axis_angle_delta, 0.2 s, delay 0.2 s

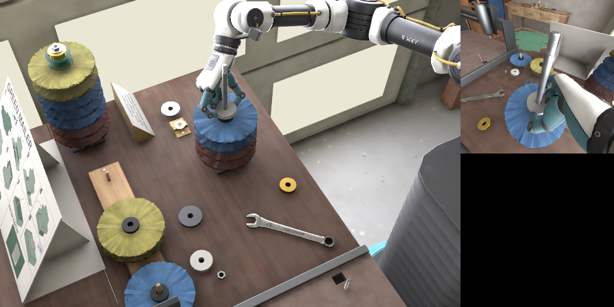R 480 -454 184, -10 49 -87, 97 22 2, 30, tips 16 16 110, 16 77 110, 6 45 63, -10 42 56, -22 42 51. Base. Camera 853 365 1242, -25 -54 -81, -90 43 0

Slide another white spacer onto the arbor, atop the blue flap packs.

position: 0.0 0.0 -1.0; rotation: -0.94 -0.11 -0.31 0.2; gripper: 3.2; thumb: -0.1 -0.1 0.2; index: 0.0 0.1 0.3; middle: 0.0 0.0 0.0; ring: 0.0 -0.1 0.0; little: 0.0 0.0 0.0
base: 0.0 0.0 0.0
